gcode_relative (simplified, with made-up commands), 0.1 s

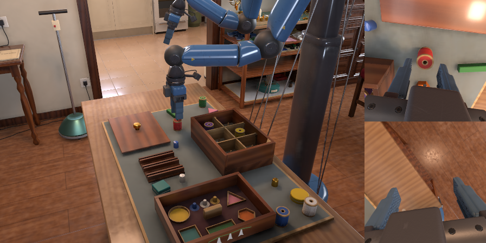R 471 -343 1022, 32 -10 -94, -31 -95 0, 94. L 528 123 863, 0 0 -100, 9 -100 0, 46. Base. Camera 726 1176 1436, -18 -85 -50, -98 21 -2

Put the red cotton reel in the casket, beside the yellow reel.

T2 G91 G1 X0.2 Y0.1 Z-7.2
